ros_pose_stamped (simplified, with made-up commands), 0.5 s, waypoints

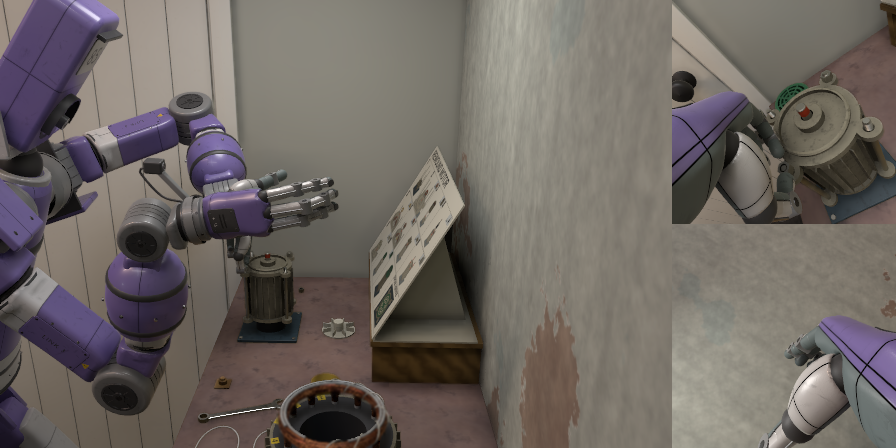R 545 -238 488, 83 53 17, 52 -85 10, 96, tips 15 -12 123, 21 106 124, 4 106 125, -13 107 122. L 427 191 166, 0 0 -100, -8 -100 0, 8, tips 17 -30 107, 18 -64 108, 6 -43 74, -10 -41 66. Base. Camera 525 -1099 747, 7 93 -35, 100 -8 0
right_pose: {position: {x: 0.5452, y: -0.2375, z: 0.4885}, orientation: {x: -0.608, y: -0.208, z: -0.745, w: 0.177}}
right_gripper: {position: 0.0960}
right_thumb: {thumb_x: 0.0150, thumb_y: -0.0121, thumb_z: 0.1231}
right_index: {index_x: 0.0211, index_y: 0.1057, index_z: 0.1242}
right_middle: {middle_x: 0.0040, middle_y: 0.1063, middle_z: 0.1253}
right_ring: {ring_x: -0.0125, ring_y: 0.1067, ring_z: 0.1216}
left_pose: {position: {x: 0.4269, y: 0.1913, z: 0.1655}, orientation: {x: 0.999, y: -0.039, z: -0.002, w: 0.002}}
left_gripper: {position: 0.0085}
left_thumb: {thumb_x: 0.0172, thumb_y: -0.0302, thumb_z: 0.1067}
left_index: {index_x: 0.0182, index_y: -0.0641, index_z: 0.1081}
left_middle: {middle_x: 0.0063, middle_y: -0.0433, middle_z: 0.0744}
left_ring: {ring_x: -0.0099, ring_y: -0.0405, ring_z: 0.0662}
base: {forward: 0.0000, left: 0.0000, turn_left: 0.000}

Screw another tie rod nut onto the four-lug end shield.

right_pose: {position: {x: 0.5448, y: -0.2374, z: 0.4891}, orientation: {x: -0.606, y: -0.210, z: -0.746, w: 0.176}}
right_thumb: {thumb_x: 0.0149, thumb_y: -0.0120, thumb_z: 0.1231}
left_pose: {position: {x: 0.4271, y: 0.1918, z: 0.1639}, orientation: {x: 0.999, y: -0.036, z: -0.003, w: 0.002}}
left_gripper: {position: 0.0014}
left_thumb: {thumb_x: 0.0172, thumb_y: -0.0352, thumb_z: 0.1067}
left_index: {index_x: 0.0182, index_y: -0.0588, index_z: 0.1081}
left_middle: {middle_x: 0.0060, middle_y: -0.0431, middle_z: 0.0746}
left_ring: {ring_x: -0.0099, ring_y: -0.0404, ring_z: 0.0655}
